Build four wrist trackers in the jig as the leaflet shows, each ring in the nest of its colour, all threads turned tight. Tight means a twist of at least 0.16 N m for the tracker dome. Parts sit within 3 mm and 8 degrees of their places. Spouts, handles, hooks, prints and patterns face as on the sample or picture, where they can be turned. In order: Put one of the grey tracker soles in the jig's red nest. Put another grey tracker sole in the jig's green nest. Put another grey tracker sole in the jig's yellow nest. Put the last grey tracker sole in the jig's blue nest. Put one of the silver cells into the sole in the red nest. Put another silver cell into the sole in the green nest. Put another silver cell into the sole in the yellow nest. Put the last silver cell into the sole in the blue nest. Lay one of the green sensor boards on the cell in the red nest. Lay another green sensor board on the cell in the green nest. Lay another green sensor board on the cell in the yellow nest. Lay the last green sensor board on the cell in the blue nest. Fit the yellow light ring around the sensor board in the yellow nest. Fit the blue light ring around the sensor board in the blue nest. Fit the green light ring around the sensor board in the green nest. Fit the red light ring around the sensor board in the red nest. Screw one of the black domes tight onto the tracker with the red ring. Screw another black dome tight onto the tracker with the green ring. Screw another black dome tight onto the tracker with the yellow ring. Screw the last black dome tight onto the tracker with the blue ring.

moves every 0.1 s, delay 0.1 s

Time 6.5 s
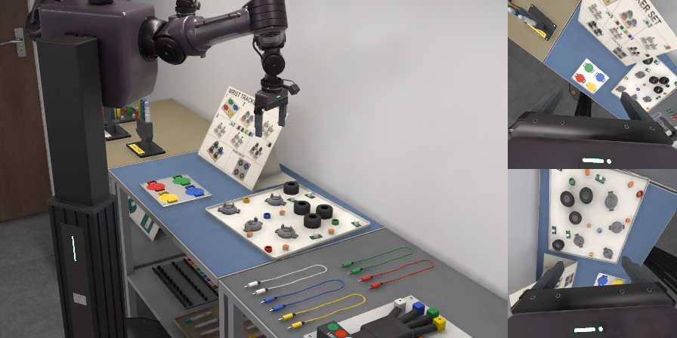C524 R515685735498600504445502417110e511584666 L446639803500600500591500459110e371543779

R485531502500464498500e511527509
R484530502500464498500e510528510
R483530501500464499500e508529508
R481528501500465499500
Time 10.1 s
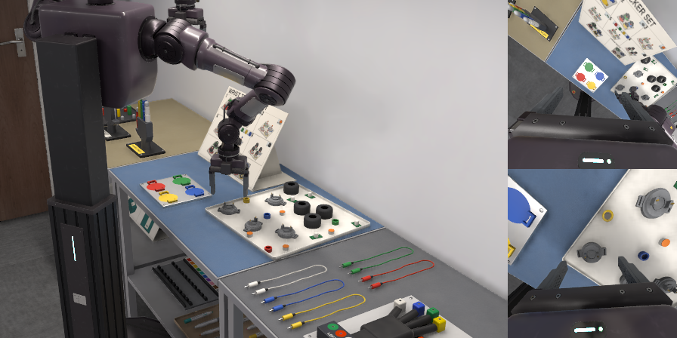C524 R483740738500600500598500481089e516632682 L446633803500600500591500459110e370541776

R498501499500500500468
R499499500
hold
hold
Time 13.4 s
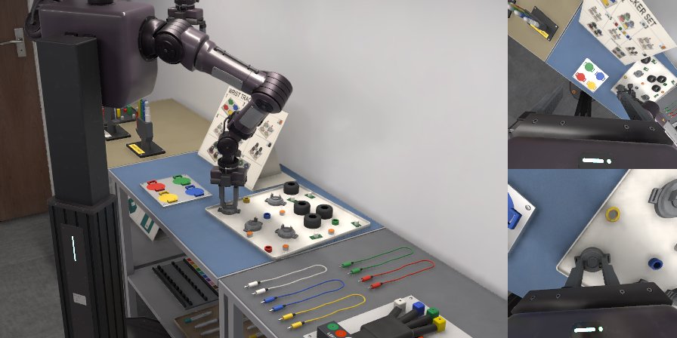C524 R482749737500600500598500481033e514637683 L445633803500600500591500459110e369541776

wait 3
R499487500
R497476501500501500500
R487470508500504500500
R475471516500508500500
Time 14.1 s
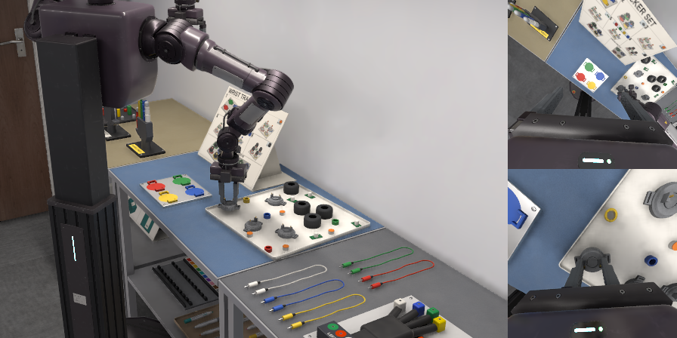C524 R482744738500600500598500480032e515634682 L445633803500600500591500459110e369541776

R465480523500512500500
R459491528500514500500
R457497530500515500500
R456499530500516500500e481533544
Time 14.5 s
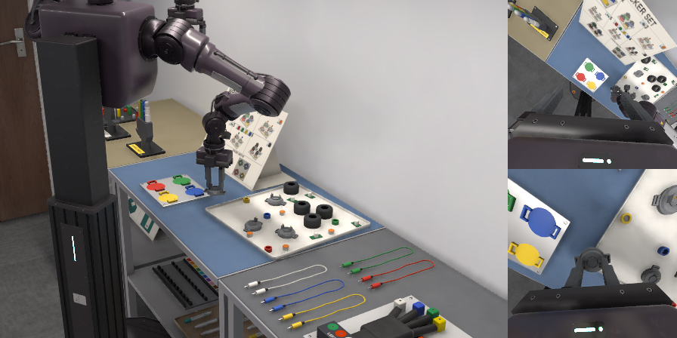C524 R466736749500600500592500462032e510648694 L445633803500600500591500459110e369541776

R456499528500516500500e483522552
R456499529500516500500e483513557
R456499529500516500500e481506559 L498499499
R456499529500515500500e478501559
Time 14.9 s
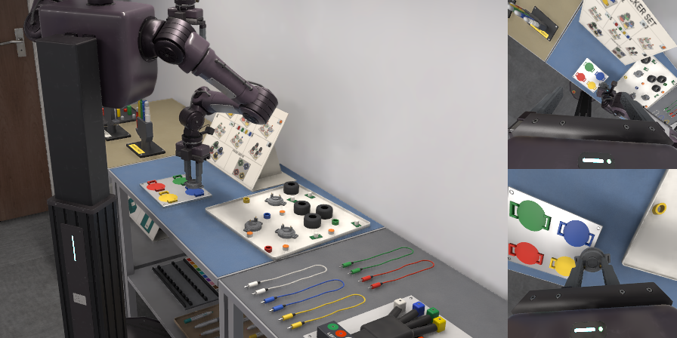C524 R447736762500600500581501441032e502655718 L445633803500600500591500459110e369541776

R457499529500515500500e475497557
R457499528500516500500e471493555
R457501527500516500500e468489551
R459504526500515500500e466487546
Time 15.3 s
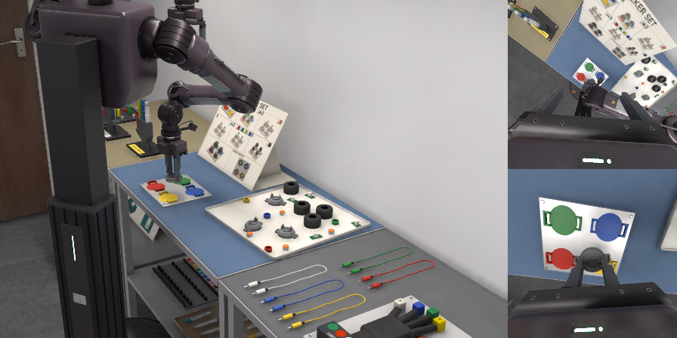C524 R428736775500600500565500424032e489652742 L445633803500600500591500459110e369541776

R467509522500512500500e470491534
R476513517500509500500e475499518
R487512509e485503506
R495510502
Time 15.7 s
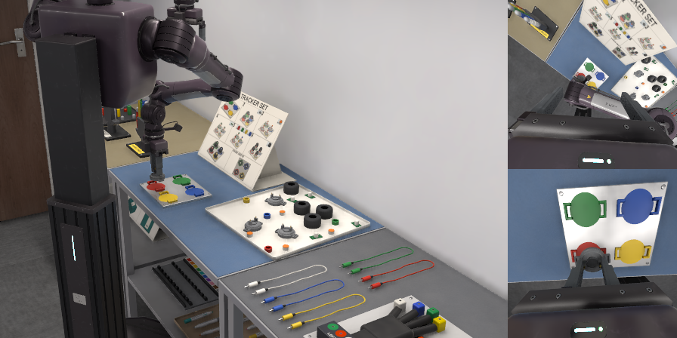C524 R416740783500600500552499415032e480650752 L445633803500600500591500459110e369541776

R499505499
R500501499501501500500
hold
R499499499500500500500
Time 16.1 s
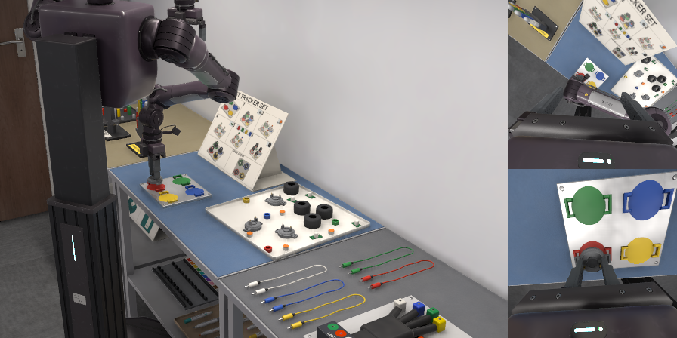C524 R415743784500600500551500414032e478651752 L445633803500600500591500459110e369541776

R499499499
hold
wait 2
R500504499
R500508499
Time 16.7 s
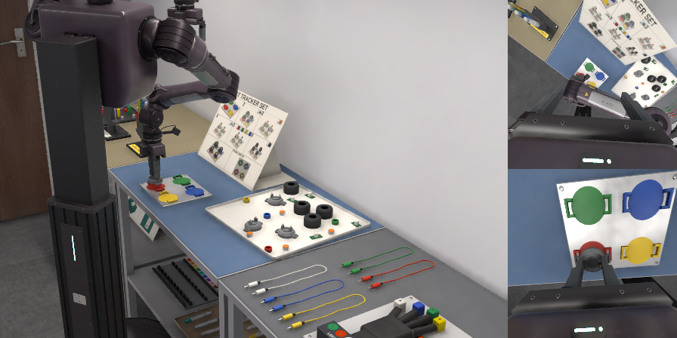C524 R415743784500600500551500414032e478651752 L445633803500600500591500459110e369541776

R499509499
R499509499
R500507499
R500506499
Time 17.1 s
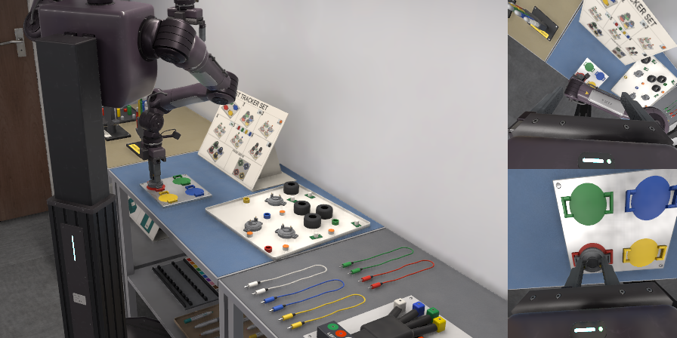C524 R415746784500600500551500414033e477652751 L445632802500600500591500459110e369541776

hold
hold
R499500500
hold
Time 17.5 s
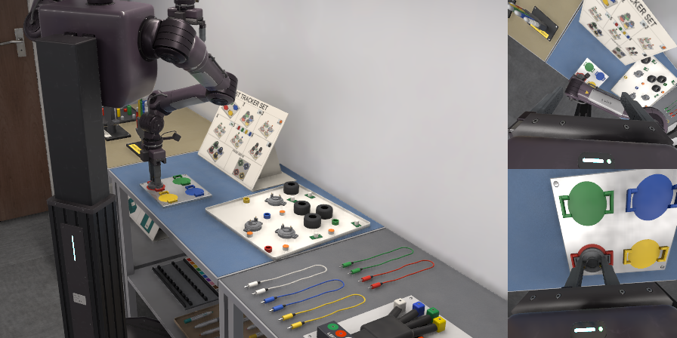C524 R415748784500600500551499414032e477653751 L445633803500600500591500459110e369541776

R499500499501500500510
hold
hold
hold
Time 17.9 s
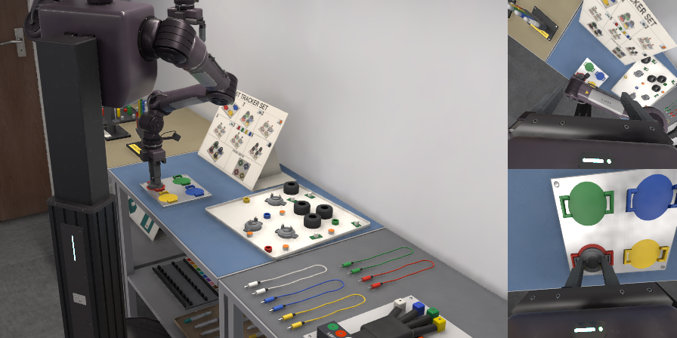C524 R415748784501600500551500414032e477653751 L445633803500600500591500459110e369541776

hold
hold
hold
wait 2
R500489500
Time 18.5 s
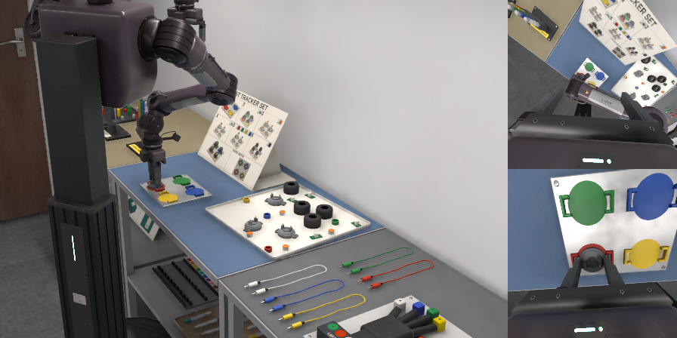C524 R415748784500600500551500414042e477653751 L445633803500600500591500459110e369541776

R502478499
R516475495500498500500
R531478490500495500500e533481495
R544485487500493500500e540475491
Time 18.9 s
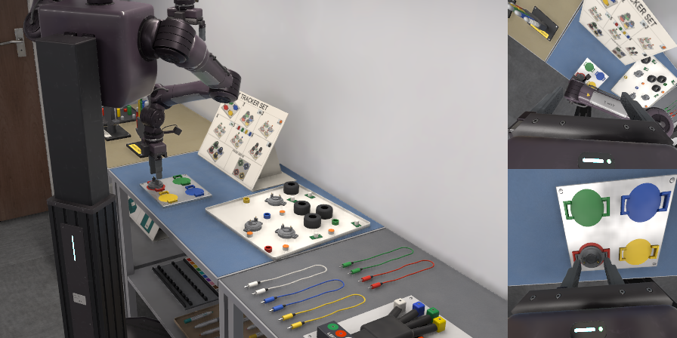C524 R420740782500600501553500415042e485648750 L445633803500600500591500459110e369541776

R549493485499492500500e540478482
R550498485499492500500
R550500485500492500500
R550500485500492500500
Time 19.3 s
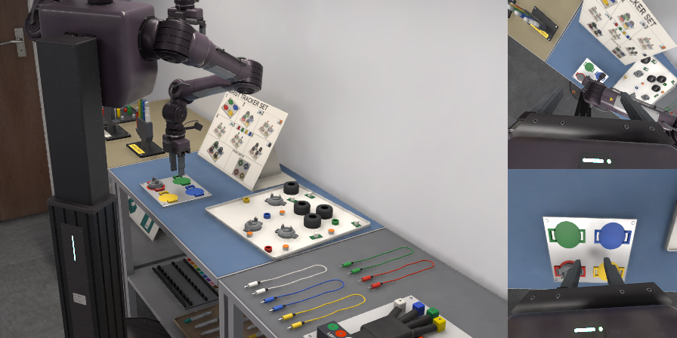C524 R442737777500600500563500422042e502640739 L445633803500600500591500459110e369541776

R550499485500492500500
R550499486500492500500
R550500486500492500500
R550500485500492500500
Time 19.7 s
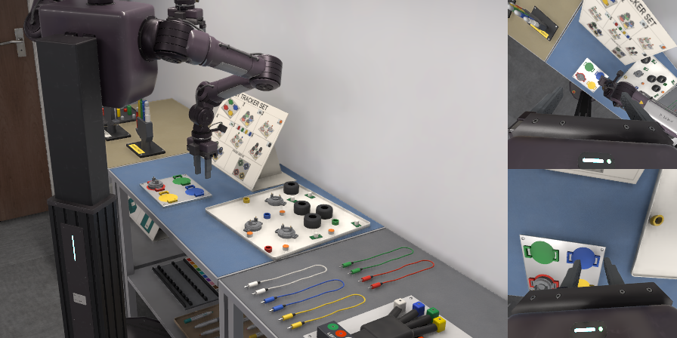C524 R461737771500600500571500429042e512634728 L445633802500600500591500459110e369541776

R550499485500492500500
R549499486500492499500
R549499486500492499500
R550499486500492500500
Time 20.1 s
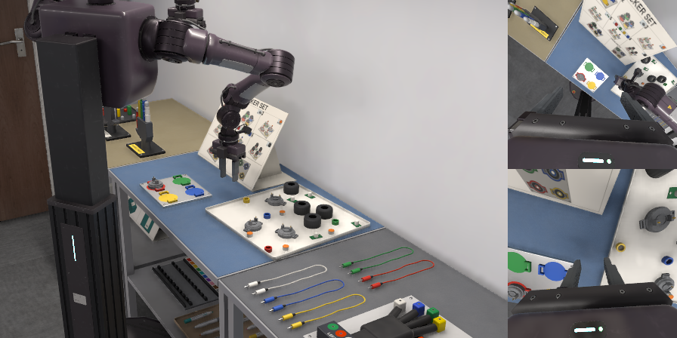C524 R484737765500600500579500439042e519627713 L445633802500600500591500459110e369541776

R550499485500492500500
R549500486500492500500
R547501486500492500500
R540503488500493499500
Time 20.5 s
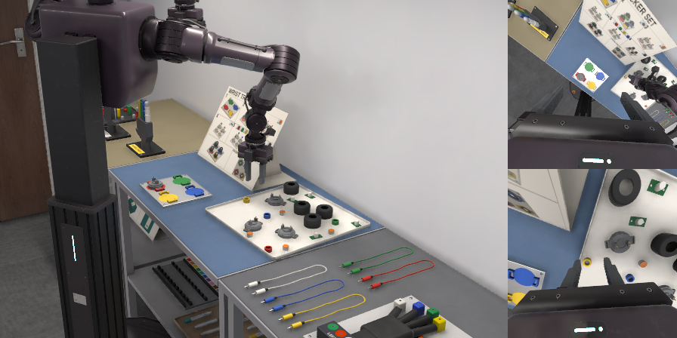C524 R506737759499600500586501449042e521622702 L445633802500600500591500459110e369541776

R532505490500495499500
R519507494500497500500
R508508497
hold
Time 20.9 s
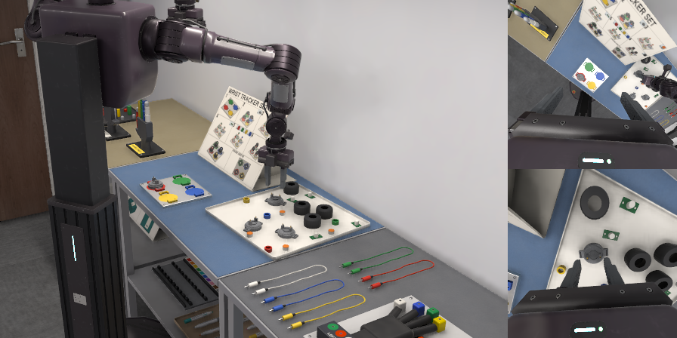C524 R521740755499600500590501456042e522621698 L445633802500600500591500459110e369541776

hold
R499499500
hold
hold
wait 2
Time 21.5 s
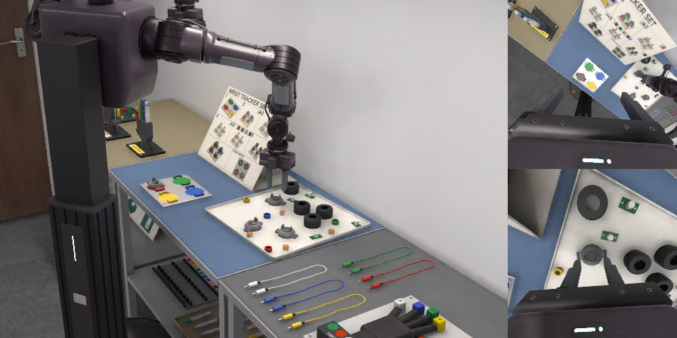C524 R522741755499600500590500456042e522621699 L445633803500600500591500459110e369541776

hold
R497504499
R496509498
R497514498500500499500
R498516499
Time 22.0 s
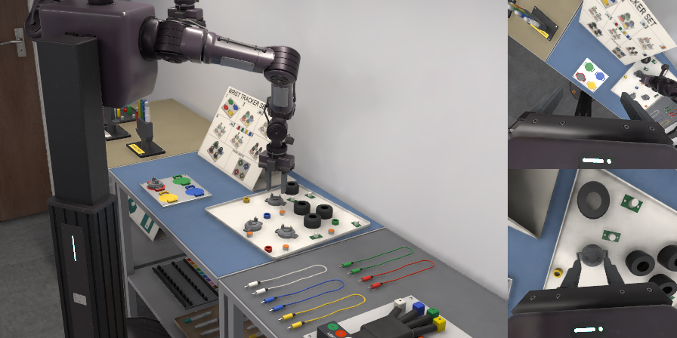C524 R521744754500600500590500456042e521622700 L445633803500600500591500459110e369541776

R499512500
R499507499
hold
hold
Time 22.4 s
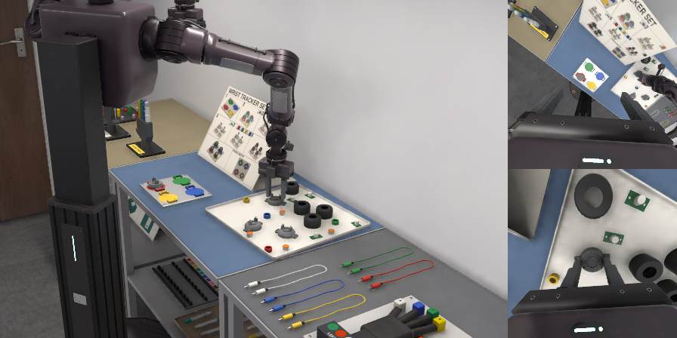C524 R521749754500600500590500456042e521625702 L445633803500600500591500459110e369541776

R499499499500500500460
R499499499500500500460
R499499500500500500460
hold
hold
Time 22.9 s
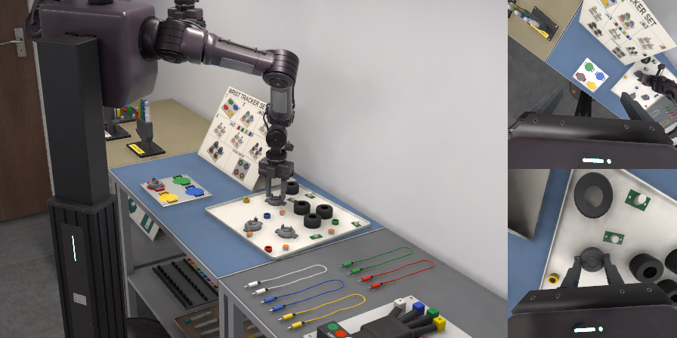C524 R521749754500600500590500456036e521625702 L445633803500600500591500459110e369541776

R499499499500500500467
hold
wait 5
R499487499
R496475501
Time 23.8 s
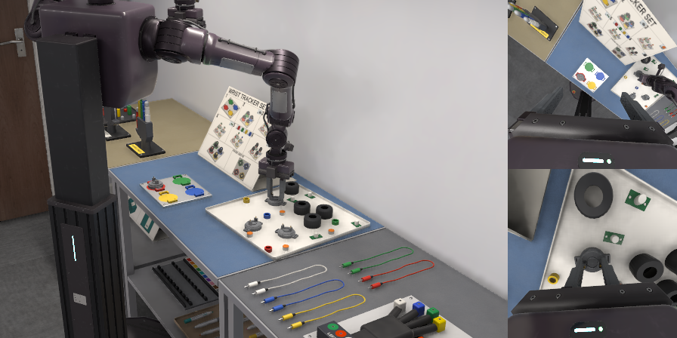C524 R521749754500600500590500456032e521625702 L445633803500600500591500459110e369541776

R485470507500503500500
R473471512500505500500e502491504
R462480519500507499500
R455490522500509500500
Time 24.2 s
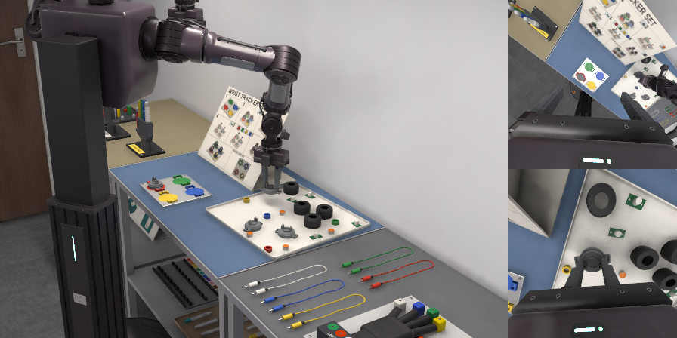C524 R513737758500600500587500451032e522620701 L445633802500600500591500459110e369541776

R452497523499509500500
R452499523500509500500
R452499524500509500500
R452499523500509500500
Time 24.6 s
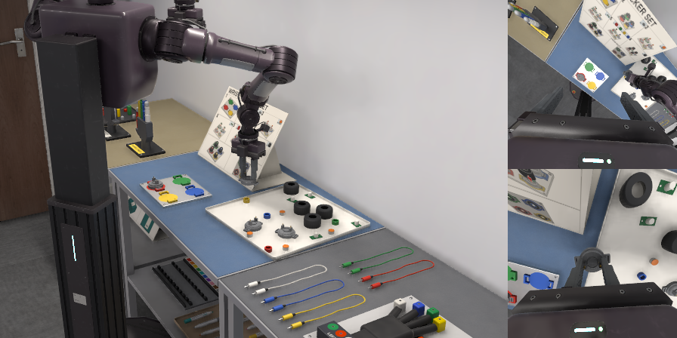C524 R495735767500600500581500441032e520625710 L445633803500600500591500459110e369541776

R452499523500509500500
R452499523500509500500e483514537
R453499523500509500500e480512538
R453499523500509500500
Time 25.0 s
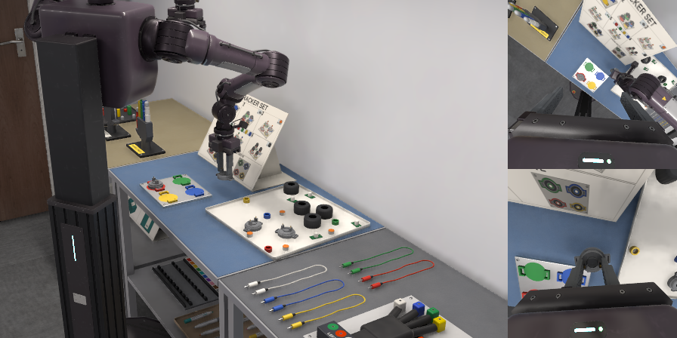C524 R475735778500600500572500430032e514631725 L445633802500600500591500459110e369541776

R452499523500509500500
R452500522500509500500
R453501522501509500500
R456503522501509500500
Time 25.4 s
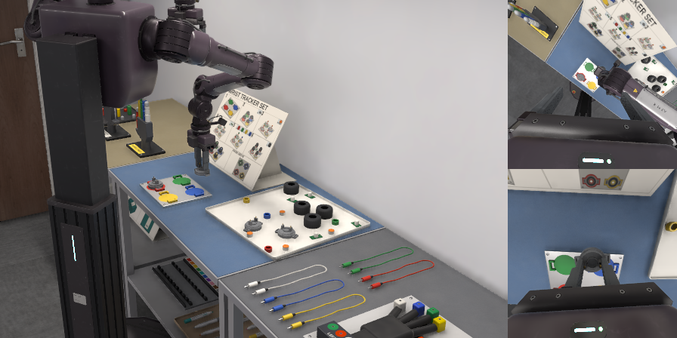C524 R454736788500600499561500421032e503637741 L445633803500600500591500459110e369541776

R463509518500507500500
R472513513500505500500
R485513507
R494510502501501500500
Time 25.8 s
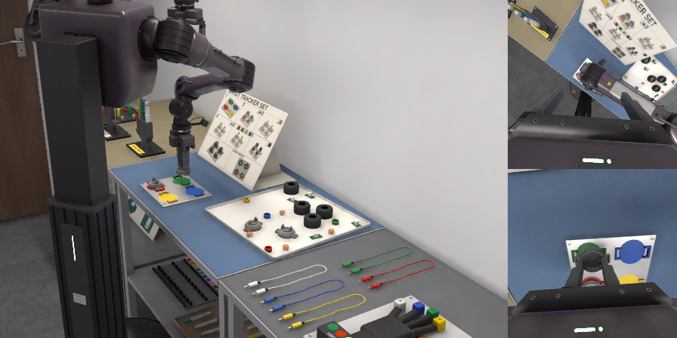C524 R438740796500600499552500415032e489643751 L445633803500600500591500459110e369541776

R499505499
R500501499
hold
hold
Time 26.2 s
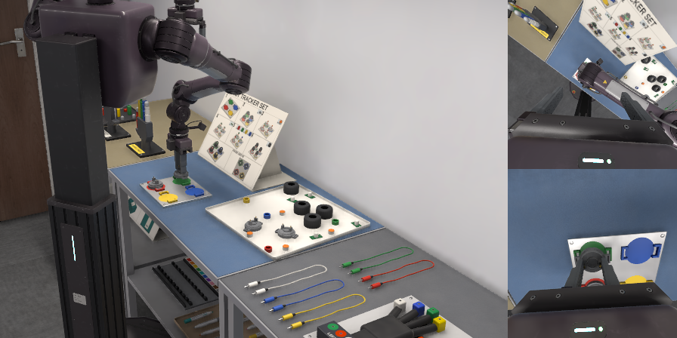C524 R437743797500600500552500414032e487644751 L445633802500600500591500459110e369541776

hold
hold
hold
R500503499
R500508499500501500500
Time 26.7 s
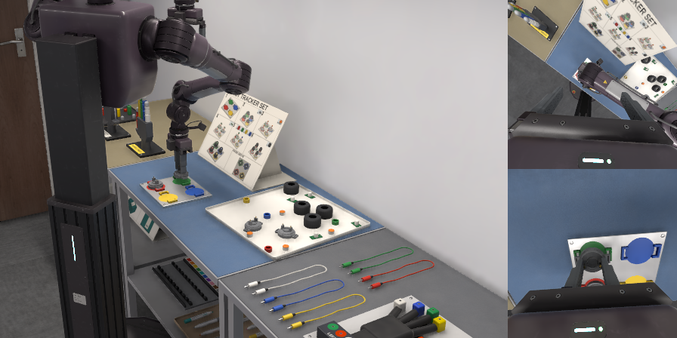C524 R437743797500600500552500414032e487644751 L445633803500600500591500459110e369541776

R499509499
R499508499
R499507499
R499505499
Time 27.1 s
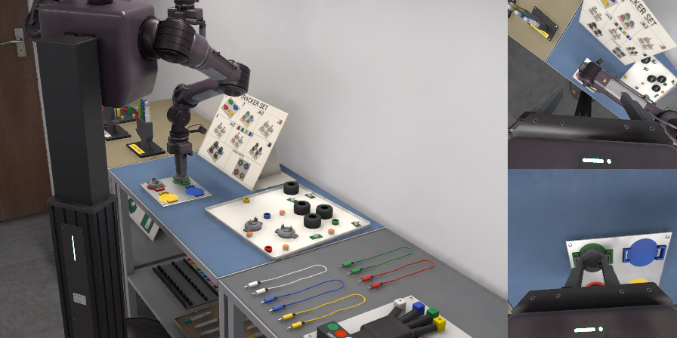C524 R437746797500600500551500414033e486646751 L445633803500600500591500459110e369541776

R499502499
hold
hold
R499500499500500500510
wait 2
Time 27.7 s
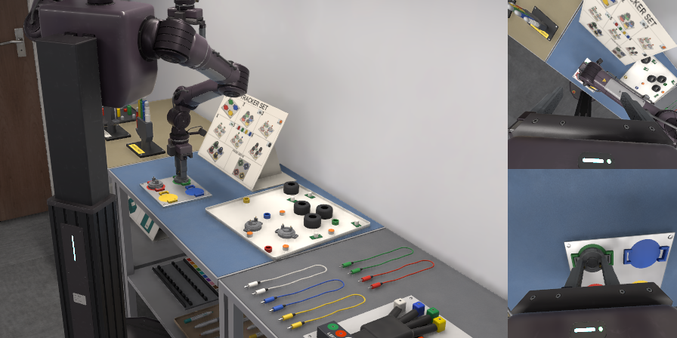C524 R437748797500600500551500414032e486646751 L445633803500600500591500459110e369541776

hold
hold
R500499500
hold
hold
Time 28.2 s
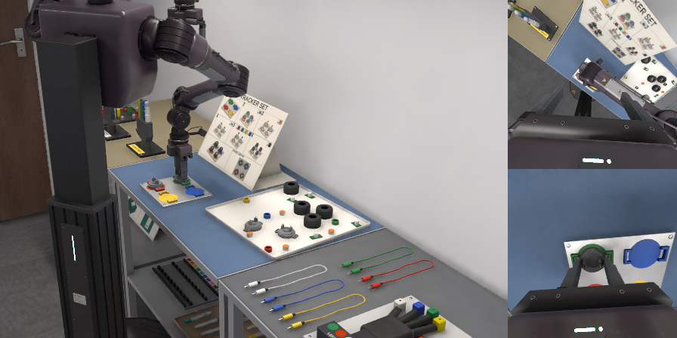C524 R437748796500600500551500414042e486646751 L445633803500600500591500459110e369541776

hold
R499489499
R501479497
R512475488500505500500
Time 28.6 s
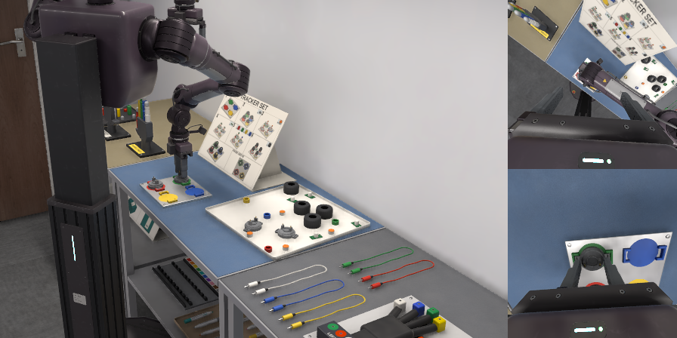C524 R437745797500600500551500414042e486646751 L445633803500600500591500459110e369541776

R524477476500511500500e530489482
R533485468500514500500
R537493464499516500500
R538498462499517500500
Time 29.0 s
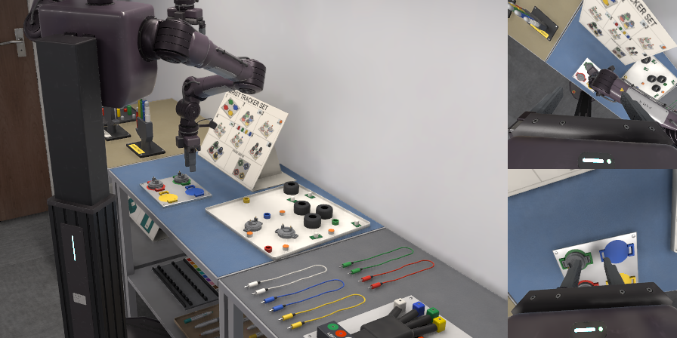C524 R448737786500600500536500407042e499641743 L445633803500600500591500459110e369541776

R538499463500517500500
R536500462500517500500
R535500461500517500500
R534500460499517500500
